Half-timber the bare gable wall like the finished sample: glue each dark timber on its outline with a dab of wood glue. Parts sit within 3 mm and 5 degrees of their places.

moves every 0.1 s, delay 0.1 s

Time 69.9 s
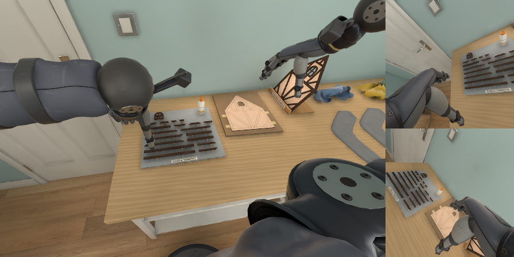C546 R564557352500600500446500584096t515488623i521606624m504606625r487607622l472604602e624531271 L466573320500600500554500416096t515512623i521394624m504394625r487393622l472396602e406517265 E467546

hold
R500497500 L500497500
R500491500e500491500 L500491500e500491500
R500483500e500482500 L500483500e500482500
R500476499e500478500 L500476499e500477500
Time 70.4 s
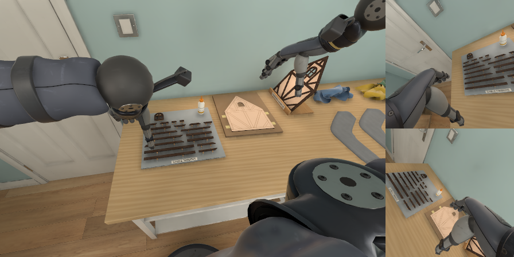C546 R564556352500600500446500584096t515488623i521606624m504606625r487607622l472604602e624531271 L466573320500600500554500416096t515512623i521394624m504394625r487393622l472396602e406516264 E467546

R500473499e500478501 L500473499e500477499
R500475500e500479501 L499476500e500478499
R500480500e500480500 L499480500e500480500
R499481500e500480500 L500481500e500480500
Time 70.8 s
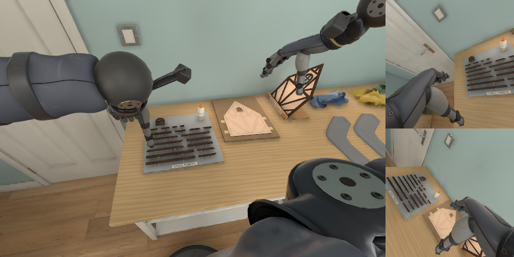C546 R565555352500600500446500584096t515488623i521606624m504606625r487607622l472604602e624531272 L466571320500600500554500416096t515512623i521394624m504394625r487393622l472396602e406516264 E467546

R500483500e500480499 L500483500e500481501
R500489500e500483498 L500489499e500485502
hold
hold
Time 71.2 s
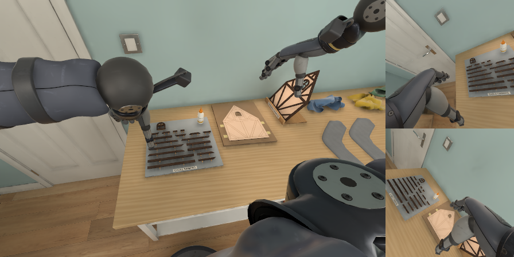C546 R564557352500600500446500584096t515488623i521606624m504606625r487607622l472604602e624531271 L466574320500600500554500416096t515512623i521394624m504394625r487393622l472396602e406517265 E467546

hold
L500499501
hold
B500500499
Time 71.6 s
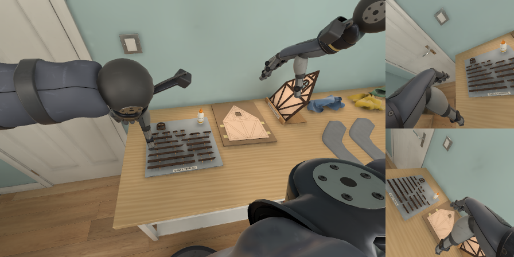C546 R564557352500600500446500584096t515488623i521606624m504606625r487607622l472604602e624531271 L466573320500600500554500416096t515512623i521394624m504394625r487393622l472396602e406517265 E467546

B500500495
B500500489
B500500482
B500500477
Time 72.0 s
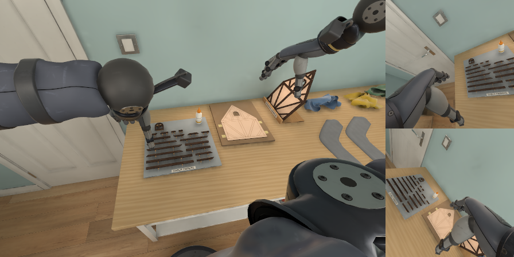C546 R564557352500600500446500584096t515488623i521606624m504606625r487607622l472604602e625531271 L466573320500600500554500416096t515512623i521394624m504394625r487393622l472396602e406517265 E467546

R501500499 B500500471
B500500466
R501499499 B500500461
L501500500 B500500456
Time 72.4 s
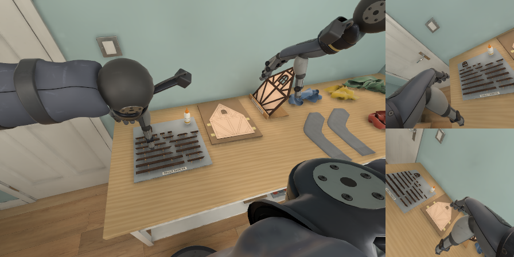C546 R565557352500600500446500584096t515488623i521606624m504606625r487607622l472604602e624531273 L466573320500600500554500416096t515512623i521394624m504394625r487393622l472396602e405517263 E467546

B500500451
B500500446
B500500442
B500500438
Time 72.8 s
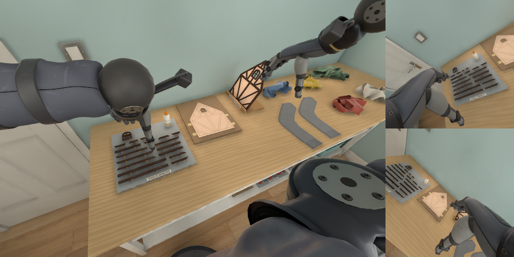C546 R565557352500600500446500584096t515488623i521606624m504606625r487607622l472604602e624531271 L466573320500600500554500416096t515512623i521394624m504394625r487393622l472396602e406517265 E467546

B500500434
R501500499 B500500430
B500500427
B500500424
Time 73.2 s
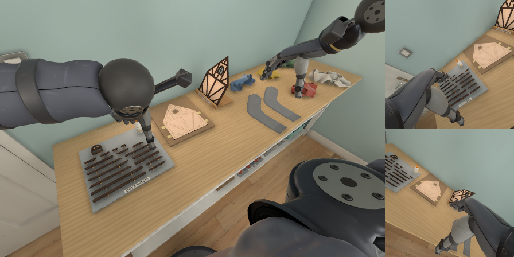C546 R565557351500600500446500584096t515488623i521606624m504606625r487607622l472604602e624531270 L466573320500600500554500416096t515512623i521394624m504394625r487393622l472396602e406517265 E467546

B500500422
B500500420
B500500418
B500500416
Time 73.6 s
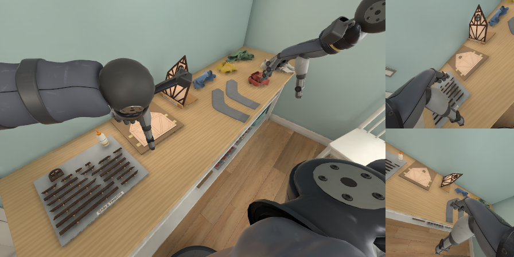C546 R565557351500600500446500584096t515488623i521606624m504606625r487607622l472604602e623531274 L466573320500600500554500416096t515512623i521394624m504394625r487393622l472396602e405517262 E467546

L501499500 B500500414
B500500414
B500500414
B500500414
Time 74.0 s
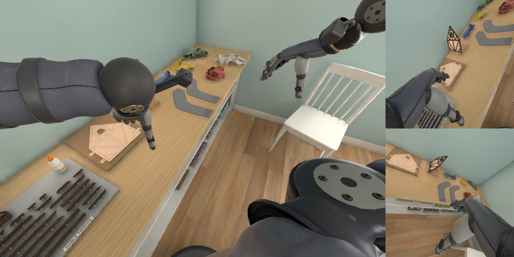C546 R565557351500600500446500584096t515488623i521606624m504606625r487607622l472604602e624531270 L466573320500600500554500416096t515512623i521394624m504394625r487393622l472396602e406517265 E467546

B500500414
B500500415
B500500417
B500500418
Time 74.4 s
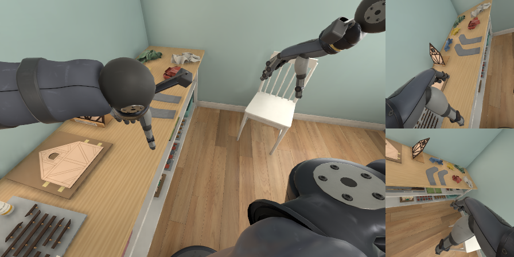C546 R565557351500600500446500584096t515488623i521606624m504606625r487607622l472604602e624531270 L466573320500600500554500416096t515512623i521394624m504394625r487393622l472396602e406517265 E467546

B500500420
L499500499 B500500423
B500500426
B500500429
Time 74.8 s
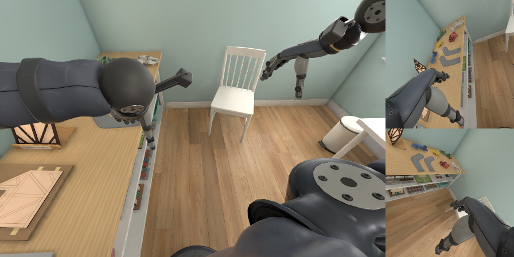C546 R565557351500600500446500584096t515488623i521606624m504606625r487607622l472604602e624531270 L466573320500600500554500416096t515512623i521394624m504394625r487393622l472396602e406517265 E467546

B500500432
B500500436
B500500440
B500500445
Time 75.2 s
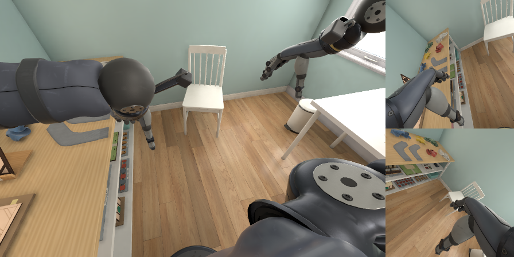C546 R565557351500600500446500584096t515488623i521606624m504606625r487607622l472604602e623531273 L466573320500600500554500416096t515512623i521394624m504394625r487393622l472396602e405517263 E467546

B500500450
R498500500 B500500454
B500500459
L499500499 B500500464
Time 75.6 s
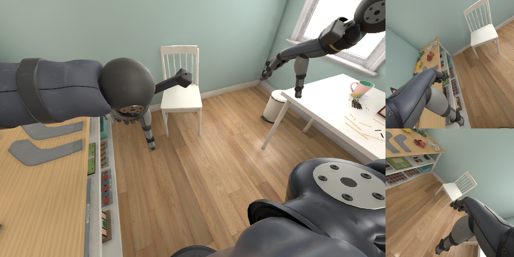C546 R565557352500600500446500584096t515488623i521606624m504606625r487607622l472604602e624531271 L466573320500600500554500416096t515512623i521394624m504394625r487393622l472396602e406517265 E467546

B500500470
B500500475
R499499500 L499500500 B500500481
B500500487
